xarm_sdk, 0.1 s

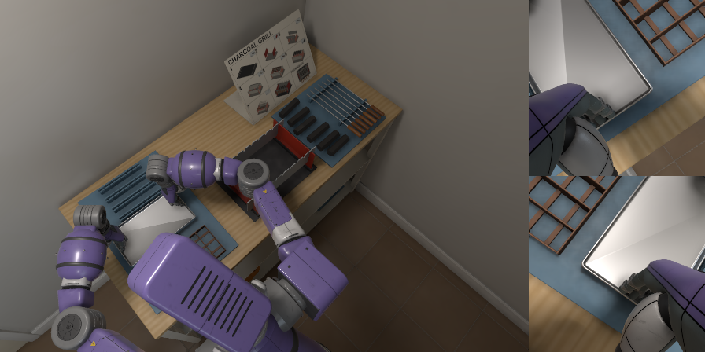R 573 -166 88, -2 -68 -73, 2 73 -68, 96, tips 16 -12 123, 21 111 122, 4 113 124, -13 109 121. L 586 177 88, 3 69 -73, 4 73 69, 96, tips 15 12 123, 21 -110 123, 4 -111 124, -13 -108 121. Base. Camera 21 18 1222, 32 -33 -89, -70 -71 1
right.set_servo_cartesian([572.6, -166.3, 87.7, -137.1, -0.2, 178.2])
right.set_gripper_position(850)
right.move_thumb(15.5, -12.5, 122.9)
right.move_index(21.3, 111.0, 122.1)
right.move_middle(4.2, 112.6, 124.1)
right.move_ring(-12.6, 109.1, 120.5)
left.set_servo_cartesian([585.8, 177.3, 87.5, 136.6, 0.0, 177.2])
left.set_gripper_position(850)
left.move_thumb(15.0, 12.2, 123.0)
left.move_index(21.3, -109.8, 122.5)
left.move_middle(4.2, -111.3, 124.3)
left.move_ring(-12.7, -108.1, 120.8)
base.move(0.0, 0.0, 0.0)

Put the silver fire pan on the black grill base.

right.set_servo_cartesian([574.6, -184.9, 137.0, -135.5, -0.1, 178.7])
right.set_gripper_position(826)
right.move_thumb(15.5, -12.5, 123.2)
right.move_index(20.3, 97.5, 126.6)
right.move_middle(4.2, 97.5, 127.1)
right.move_ring(-12.6, 103.5, 122.6)
left.set_servo_cartesian([580.5, 176.0, 137.1, 135.1, 0.3, 179.0])
left.set_gripper_position(822)
left.move_thumb(15.0, 11.9, 123.2)
left.move_index(20.3, -97.4, 126.5)
left.move_middle(4.5, -98.7, 126.9)
left.move_ring(-11.7, -103.2, 122.7)
